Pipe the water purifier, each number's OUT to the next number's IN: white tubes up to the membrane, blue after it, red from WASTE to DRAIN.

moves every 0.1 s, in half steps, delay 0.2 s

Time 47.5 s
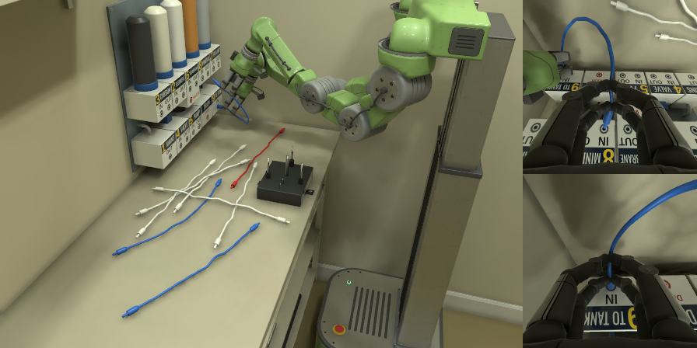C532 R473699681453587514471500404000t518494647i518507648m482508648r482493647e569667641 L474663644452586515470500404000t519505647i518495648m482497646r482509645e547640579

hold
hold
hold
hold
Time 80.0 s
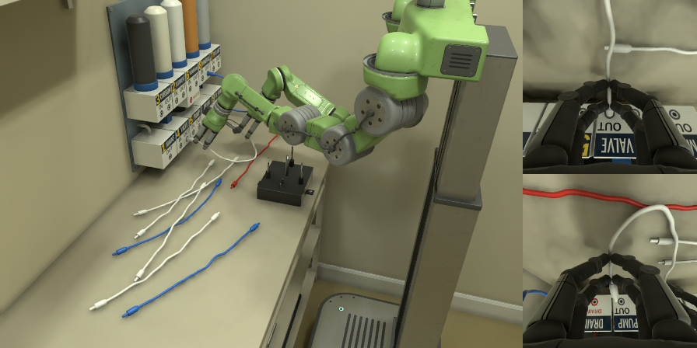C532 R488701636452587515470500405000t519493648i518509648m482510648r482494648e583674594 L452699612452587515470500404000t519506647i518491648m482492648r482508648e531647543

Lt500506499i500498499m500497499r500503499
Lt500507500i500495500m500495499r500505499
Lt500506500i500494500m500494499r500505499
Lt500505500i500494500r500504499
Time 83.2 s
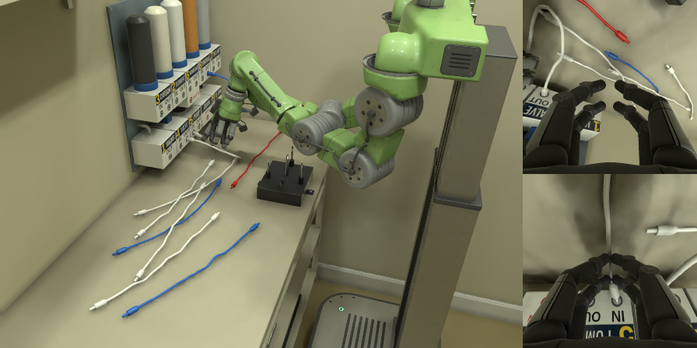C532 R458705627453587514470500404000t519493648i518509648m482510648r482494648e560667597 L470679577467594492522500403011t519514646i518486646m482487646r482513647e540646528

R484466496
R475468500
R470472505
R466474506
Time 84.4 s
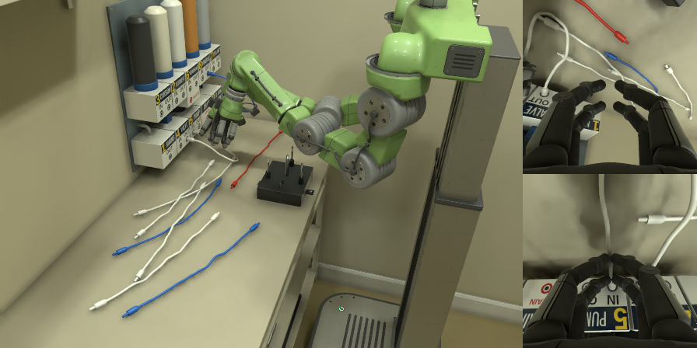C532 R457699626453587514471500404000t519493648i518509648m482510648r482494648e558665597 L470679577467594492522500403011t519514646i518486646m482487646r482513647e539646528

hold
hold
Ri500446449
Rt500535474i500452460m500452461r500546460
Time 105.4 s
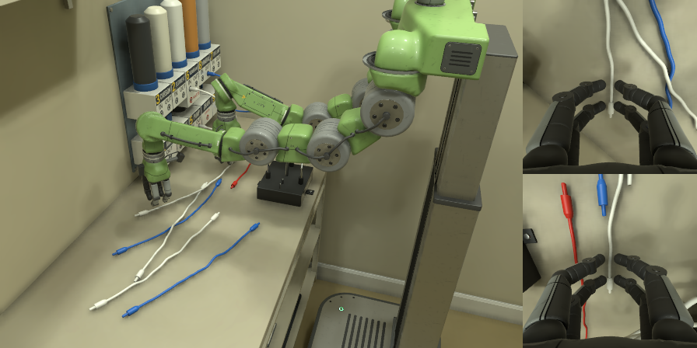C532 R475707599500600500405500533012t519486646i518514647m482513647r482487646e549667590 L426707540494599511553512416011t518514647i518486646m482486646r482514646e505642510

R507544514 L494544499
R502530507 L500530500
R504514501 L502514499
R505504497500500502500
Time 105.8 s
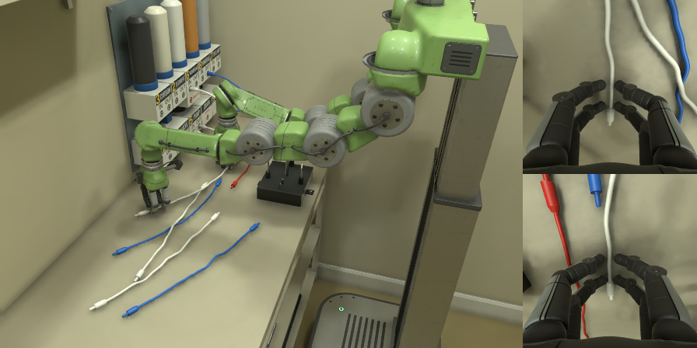C532 R476715602501600500407500538011t519486646i518513647m482513647r482487646e550670591 L425714539494599511554512417011t518513646i518486646m482486646r482514646e503642511

L504504499
Rm500501500
Rt500502500i500497500m500498500r500502500 Lt500499500i500502500m500502500r500498500
Rt500504500i500495500m500495500r500504500 Lt500496500i500504500m500504500r500496500
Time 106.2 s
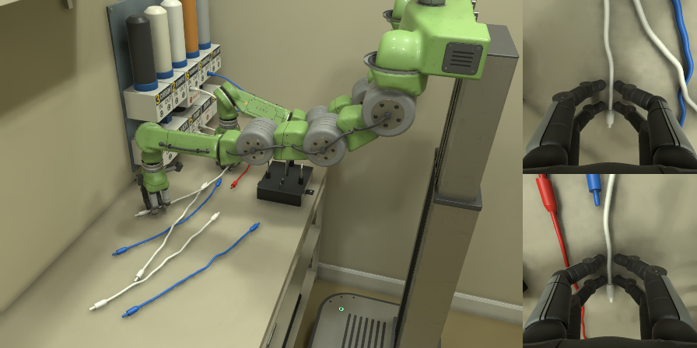C532 R476715602499600500407499538011t519486646i518513646m482513646r482487646e551670591 L425714539493599511554512417010t518512646i518486646m482486646r482513646e503642511

Rt500504500 Li500504500
Rt500504500i500495500m500495500r500504500 Lt500497500i500504500m500504500r500496500
Rt500505500i500495500m500495500r500504500 Lt500496500i500505500m500504500r500496500
R504506501t500505500i500494500m500495500r500505500 Li500505500m500504500
Rt500506499i500493499m500494499r500506499 Lt500495500i500506500m500505500r500495500
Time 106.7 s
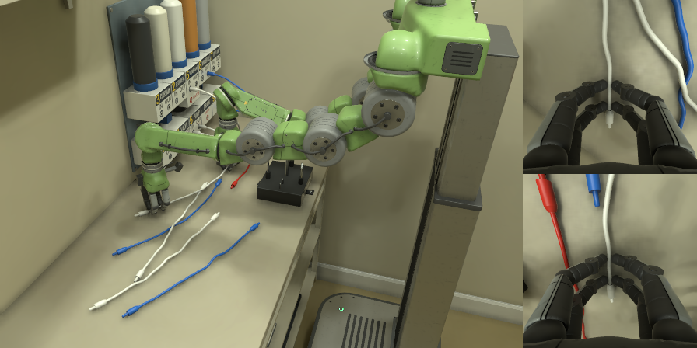C532 R476715602499600500407499538004t519490647i518510647m482510647r482490647e550670591 L425715539494599511554512417004t518509646i518489647m482490646r482510646e503642511

Rt500502499i500498499m500493499r500507499 Lt500499500i500502499m500506500r500494500
Rm500492499r500508499 Lm500507499r500493499
Rt500512495i500484493m500485493r500515493 Lm500506499r500495499
Rt500527485i500464477m500465476r500535477 Lt500483491i500525487m500525486r500476486
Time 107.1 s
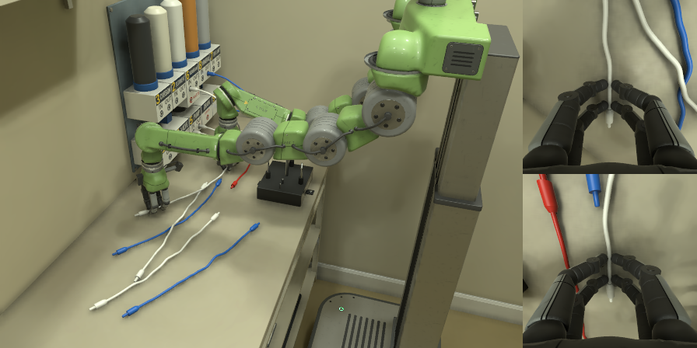C532 R476714602499600500407499538004t519490648i518510648m482509648r482490648e550670591 L425714539493599511554513417003t518509648i518489648m482491648r482509648e502642511

Rt500538473i500450458m500451456r500549457 Lt500469480i500543469m500543467r500458468
R504504499t500541468i500447450m500448450r500552451 L504502499t501460469i500553451m500552449r500448450
R510480492502492499500t500540469i500447451m500449451r500551452 L508476502498504501500i500553452m500551450r500448451
R518452478508478500500 L512442503495510505500t501462470m500551451
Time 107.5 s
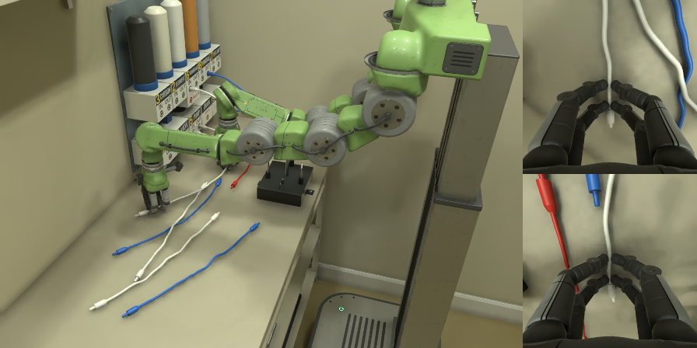C532 R476715602499600500407499538002t518492647i518509647m482508647r482491647e550670591 L425714539493599510554512417002t518508647i518490647m482492648r482508647e503643511

R533432453515458500500 L524408510491522512500
R547432427521438499500 L539392516487534517500
R549444422525426500500 L552390522486540521500
R539460429526420503500 L557392529486542521500
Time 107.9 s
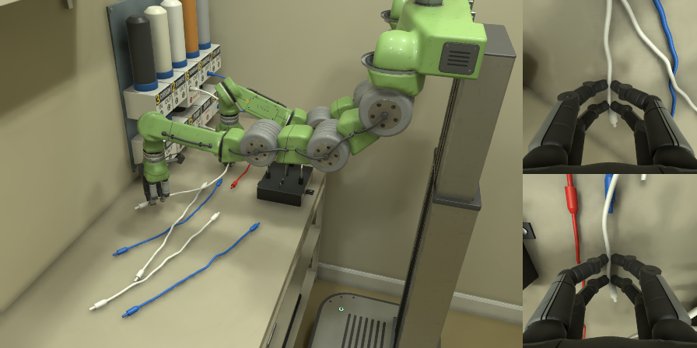C532 R480705596499600507402498517002t518492647i518509647m482507647r482491647e555669585 L427702541488599507544511411001t518507646i518490647m482493647r482508647e510645512

R507478456526420503500 L558400533486542521500e557490512
R469490486524420504500 L555406537488542524500e557488511
R437500513523420508500 L552412540490540524500
R419508533519420513500 L549416543492540523500
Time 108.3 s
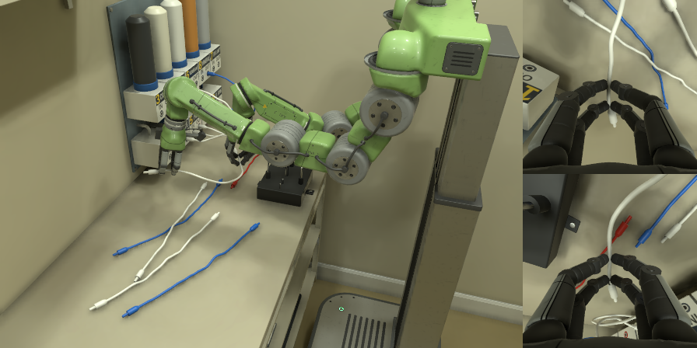C532 R485698584489597521405497468002t518492647i518509647m482507647r482492647e562669579 L437682545475597504518508402001t518507646i518490647m482493647r482508647e520645514

R408518547518422517500 L543412550496540524500
R409530551515426520500 L537418557496536522500
R424538549512436519500 L524432558497530518500
R442536541506452516500 L512448551498524514500
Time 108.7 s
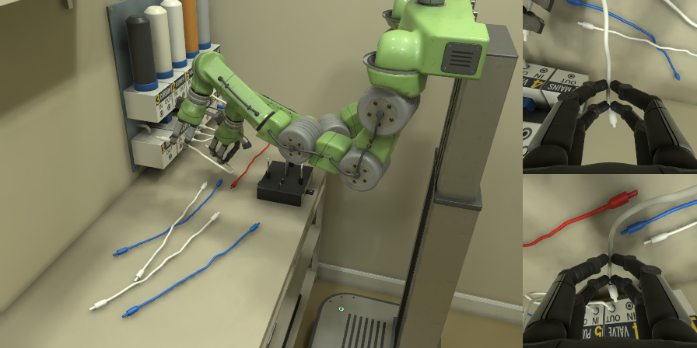C532 R468700590469592524439500421002t518492647i518509647m482507647r482492647e559672580 L446664554460591508488503401001t518507646i518490647m482493647r482508647e530643515

R469524525503474511500 L504470532500514508500
R489508510500490506500
L502498499
hold
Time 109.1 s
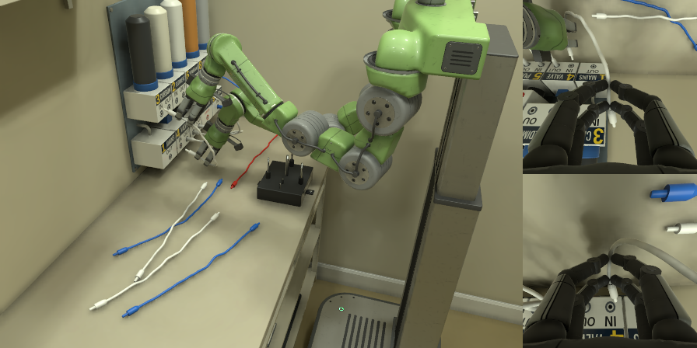C532 R455707598453587515470500405002t518492647i518509647m482507647r482492647e559675585 L449653565452587514471500404001t518507646i518490647m482493647r482508647e532641519

hold
hold
R487498519
R473494532
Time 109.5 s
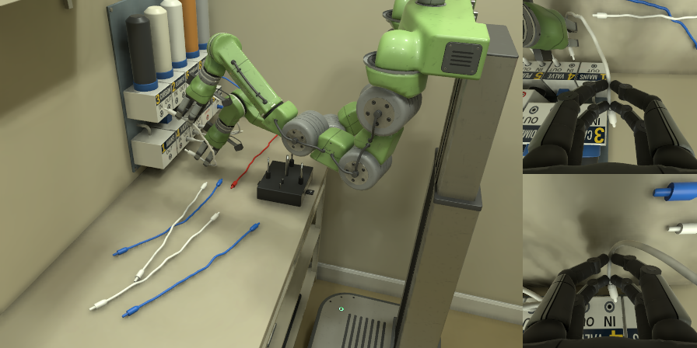C532 R455707598452587515471500404002t518492647i518509647m482507647r482492647e559675585 L449653565452587515471500404001t518507646i518490647m482493647r482508647e532641519

R473490526
R483488508
R492482500
R497478495
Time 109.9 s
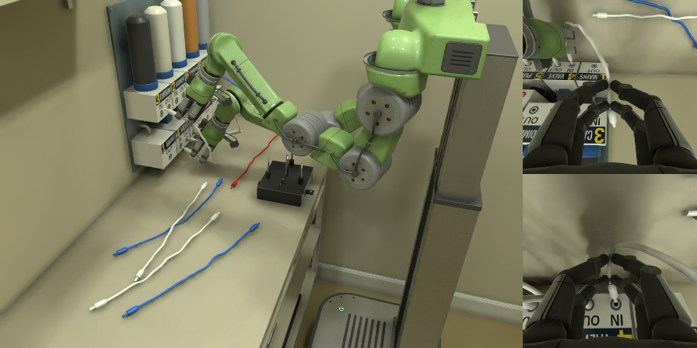C532 R450706602452587515471500404002t518492647i518509647m482508647r482492647e554672587 L448653565452587515471500404001t518507646i518490647m482493647r482508647e532641519

R498474493
R494470492
R486470497
R479468503
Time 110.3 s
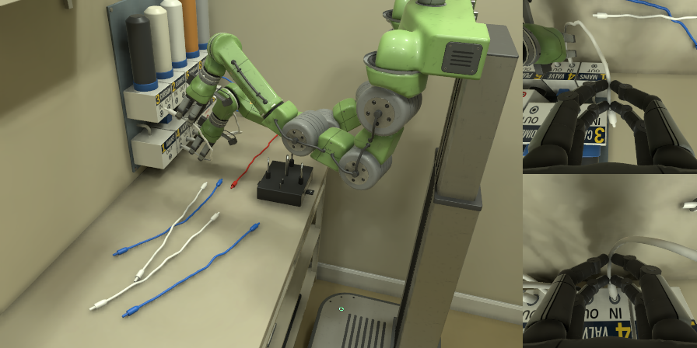C532 R450703601453587515470500405002t518492647i518509647m482507647r482492647e553671587 L449653565452587515471500404001t518507646i518490647m482493647r482508647e532641519

R471470509
R468474512
R470482513m500449452r500550453
hold
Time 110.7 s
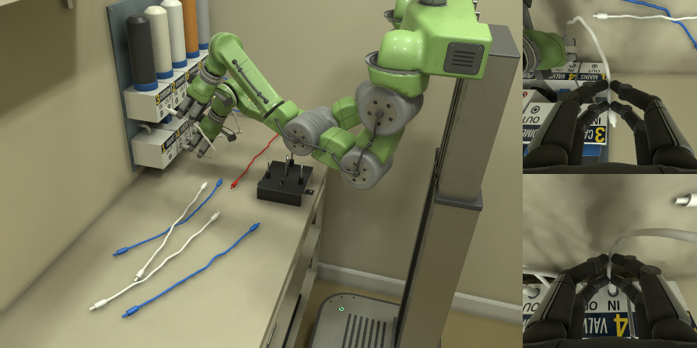C532 R449700601454588514471500404002t518492647i518509647m482507647r482492647e550668587 L450653565452586515471500404001t518507646i518490647m482493647r482508647e532641519

hold
hold
R499496504
R511500499
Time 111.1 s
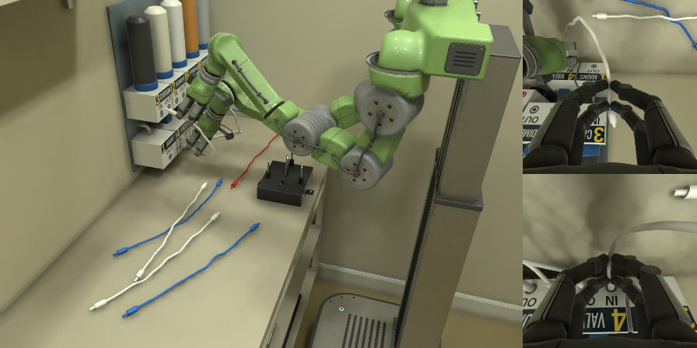C532 R448699601453587514471500404002t518492647i518509647m482507647r482492647e550668587 L449653564452586515471500404001t518507646i518490647m482493647r482508647e532641519

R509502498
R506500500
hold
hold
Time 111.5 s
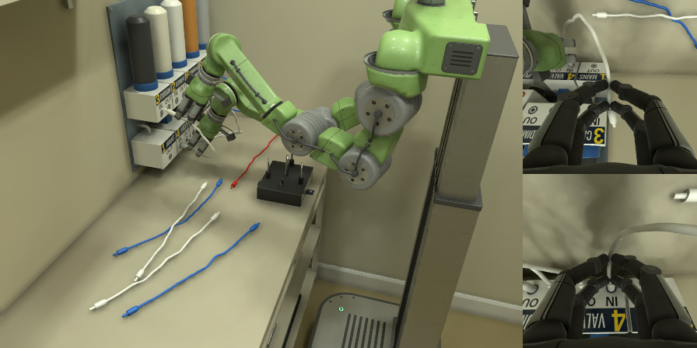C532 R449700601452587515471500404002t518492647i518509647m482507647r482492647e552670587 L448654565452587515471500404001t518507646i518490647m482493647r482508647e532641519

hold
hold
hold
Rt500536474i500451458m500453459r500546460
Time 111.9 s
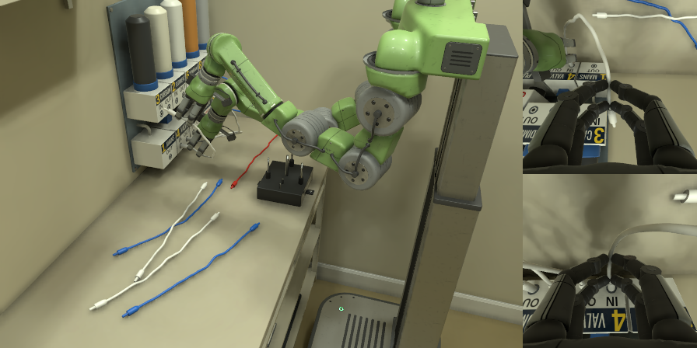C532 R449699601452587515471500404002t518492647i518509647m482507647r482492647e552670587 L448653565452587515471500404001t518507646i518490647m482493647r482508647e532641519

Rt500520488i500470481m500472482r500528482
Rt500501498i500495496m500497497r500503497
Rt500495499i500504499m500506499r500495499
Rt500495500i500505500r500494500
Rt500495501i500505500m500505500r500494501
Rt500498500i500503500r500497500
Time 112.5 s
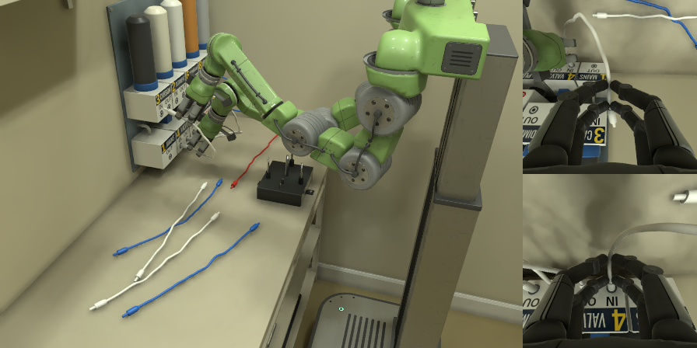C532 R449699601452587515471500404006t518489646i518511646m482511646r482490646e552670587 L449653565452587515471500404001t518507646i518490647m482493647r482508647e532641519

Rt500501500i500501500m500501500
R512480495t500501500i500499500m500499500r500501500 L508506508
R525456490 L516516525
R539446491 L520532551
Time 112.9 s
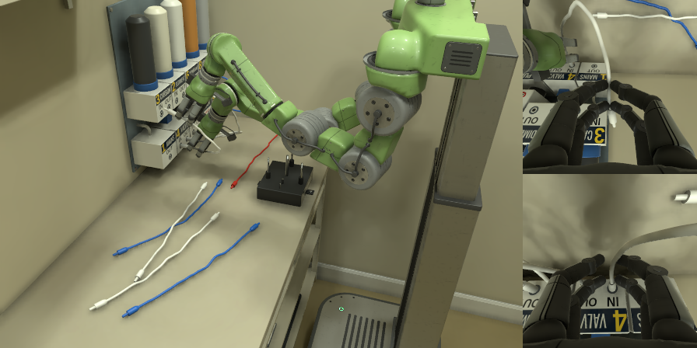C532 R449699601452587515471500404012t518486646i518514646m482515646r482486646e553670587 L449653565452587515471500404001t518507646i518490647m482493647r482508647e532641519

R551454494 L514544574
R570470501 L506548580
R593484507 L503542571
R600492511 L500528548
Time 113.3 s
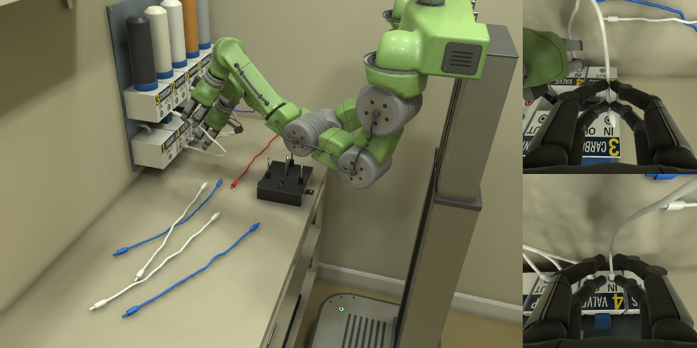C532 R458690599452586515471500404011t518487647i518513646m482514646r482487646e558672586 L451661577453587514471500404001t518507646i518490647m482493647r482508647e533644525

R589494508 L503510521
R559496503
R527500501
R506502500
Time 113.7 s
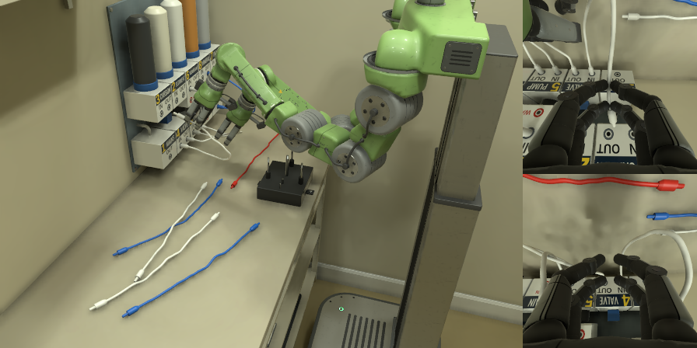C532 R476688601451586514471499404011t518487647i518513646m482514646r482487646e572677586 L451666586452587514471500404001t518507646i518490647m482493647r482508647e532644528

hold
hold
R502498499
L503496497
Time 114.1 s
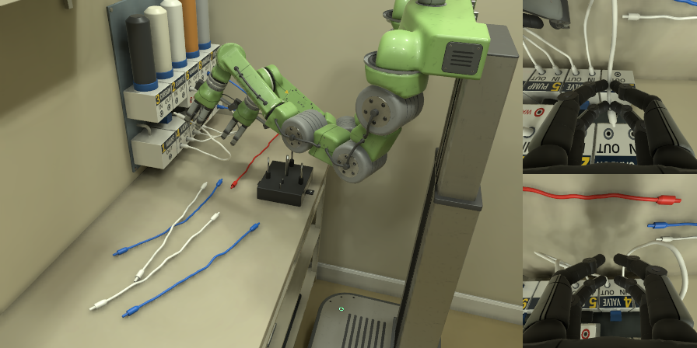C532 R478688601452586515471500404011t518487647i518513646m482514646r482487646e572677586 L451666585452587515471500404001t518507646i518490647m482493647r482508647e532644528

R503496497 L503496495
hold
hold
hold
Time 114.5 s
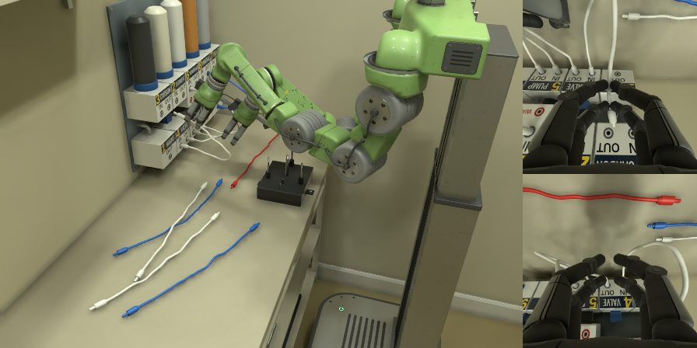C532 R478688601452587515471500404011t518487647i518513646m482514646r482487646e572677586 L451665585452587515471500404001t518507646i518490647m482493647r482508647e533644528

hold
L488492515
L474486530
L473486526
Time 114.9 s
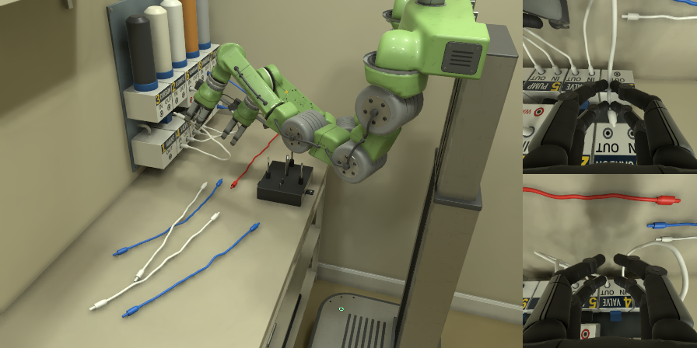C532 R478688601452587515471500404011t518487647i518513646m482514646r482487646e572677586 L451666585452587515471500404001t518507646i518490647m482493647r482508647e533644528

L482490508
L491486496
L498478491
R503498497 L499474489
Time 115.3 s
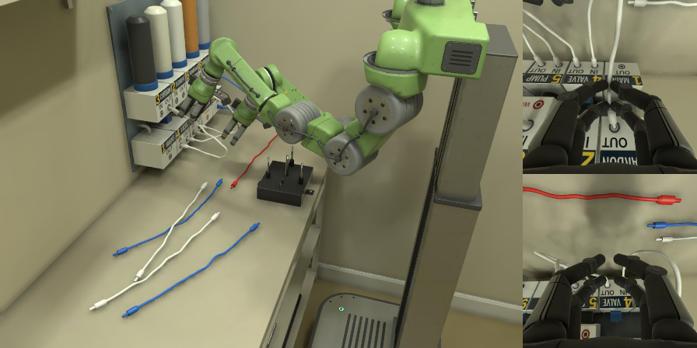C532 R478688601452587515471500404011t518487647i518513646m482514646r482487646e572677586 L446663589453587514471500404001t518507646i518490647m482493647r482508647e528639532

L494474490
L481476493
L474482497
L470488496r500449452
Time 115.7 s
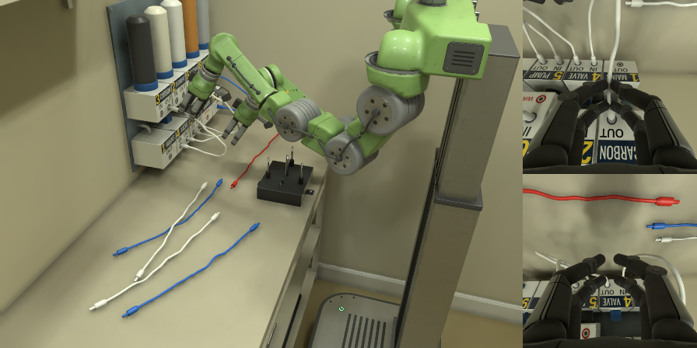C532 R479688601452586515471500404011t518487647i518513646m482514646r482487646e572677586 L446659588453587515470500404001t518507646i518490647m482493647r482508647e527637532

L468492498
L471496499
L480498497
hold
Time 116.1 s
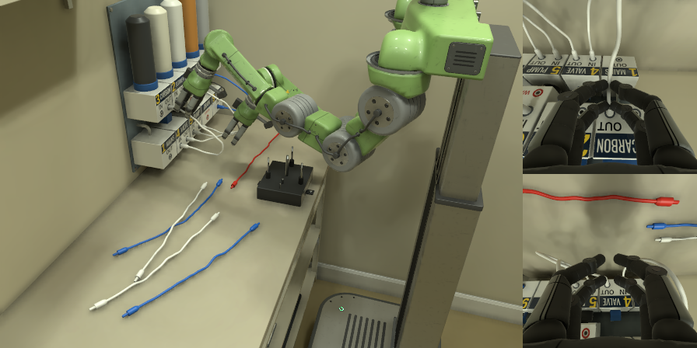C532 R479688601452586515471500404011t518487647i518513646m482514646r482487646e572677586 L444658588453587515470500405001t518507646i518490647m482493647r482508647e525635533

hold
L497500497
L511500497
L511500497
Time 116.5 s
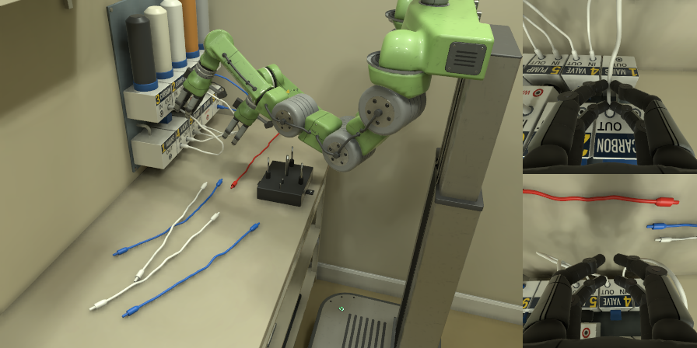C532 R479688601452586515471500404011t518487647i518513646m482514646r482487646e572677586 L444658588453587515470500405001t518507646i518490647m482493647r482508647e525636532

hold
hold
hold
hold
